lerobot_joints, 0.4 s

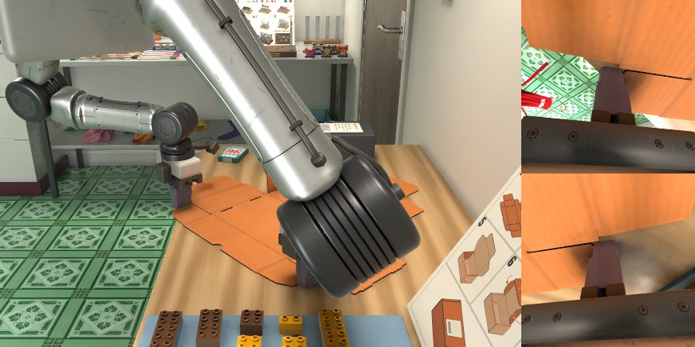R joints 20 43 -70 112 33 -79 53, 295 -190 12, 0 0 -100, 21 -98 0, 0. L joints -13 33 -40 120 15 -89 60, 213 186 12, 0 0 -100, 21 -98 0, 0. Torso joints 449. Base. Camera -119 -817 510, 43 82 -39, 88 -47 -1
{"right_j1.pos": 20.0, "right_j2.pos": 43.3, "right_j3.pos": -70.3, "right_j4.pos": 112.1, "right_j5.pos": 33.4, "right_j6.pos": -78.5, "right_j7.pos": 53.5, "right_grip.pos": 0, "left_j1.pos": -13.1, "left_j2.pos": 32.6, "left_j3.pos": -40.1, "left_j4.pos": 120.4, "left_j5.pos": 14.7, "left_j6.pos": -88.7, "left_j7.pos": 59.8, "left_grip.pos": 0, "t1.pos": 448.8, "forward.pos": 0.0, "left.pos": 0.0, "turn_left.pos": 0.0}

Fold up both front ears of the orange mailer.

{"right_j1.pos": 20.4, "right_j2.pos": 43.5, "right_j3.pos": -69.9, "right_j4.pos": 114.5, "right_j5.pos": 33.8, "right_j6.pos": -80.6, "right_j7.pos": 54.4, "right_grip.pos": 0, "left_j1.pos": -12.8, "left_j2.pos": 32.3, "left_j3.pos": -40.0, "left_j4.pos": 122.7, "left_j5.pos": 14.9, "left_j6.pos": -91.1, "left_j7.pos": 60.3, "left_grip.pos": 0, "t1.pos": 448.5, "forward.pos": 0.0, "left.pos": -0.1, "turn_left.pos": 0.0}
